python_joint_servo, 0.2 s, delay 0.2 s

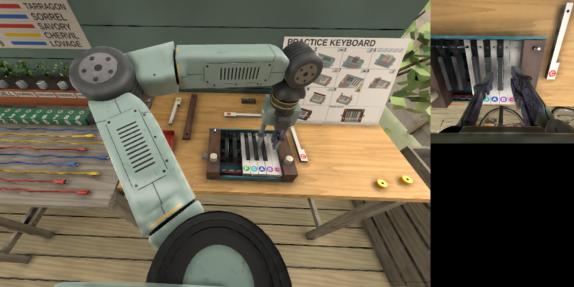R joints -42 110 79 123 68 89 -83, 581 -150 76, 1 1 -100, 1 -100 -1, 35. Torso joints 573. Base. Camera 231 3 496, 62 2 -78, 4 -100 0
arm.servo_j([-0.734, 1.915, 1.375, 2.141, 1.186, 1.554, -1.444])
arm.gripper.move(0.035)
torso.move(0.573)
base.move(0.000, 0.000, 0.000)

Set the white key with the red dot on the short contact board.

arm.servo_j([-0.411, 1.883, 1.420, 1.992, 1.231, 1.580, -1.613])
